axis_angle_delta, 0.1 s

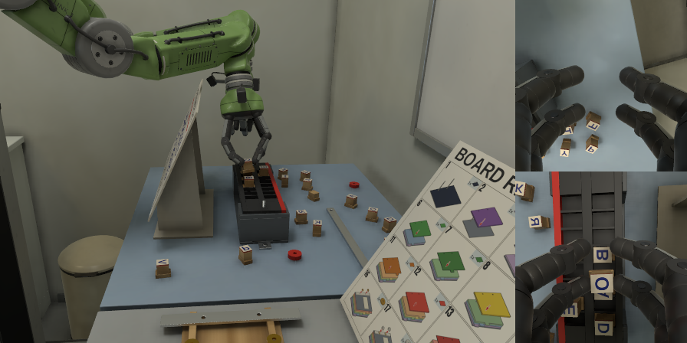R 485 -7 128, 9 -38 -92, -100 0 -10, 15, tips 18 -15 146, 18 15 147, -18 16 147, -18 -16 147. L 487 243 130, 0 0 -100, 33 94 0, 28, tips 18 22 147, 18 -22 147, -18 -22 146, -18 22 147. Base. Camera 405 -883 434, 11 93 -36, 99 -11 2

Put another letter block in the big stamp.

right position: 0.0 -0.1 -0.5; rotation: 0.02 0.67 -0.74 0.4; gripper: 1.5; thumb: 0.0 0.0 0.0; index: 0.0 0.0 0.0; middle: 0.0 -0.4 -0.1; ring: 0.0 0.4 -0.1
left position: 0.0 0.0 0.0; gripper: 2.8; thumb: 0.0 0.0 0.0; index: 0.0 0.0 0.0; middle: 0.0 0.0 0.0; ring: 0.0 0.0 0.0
base: 0.0 0.0 0.0
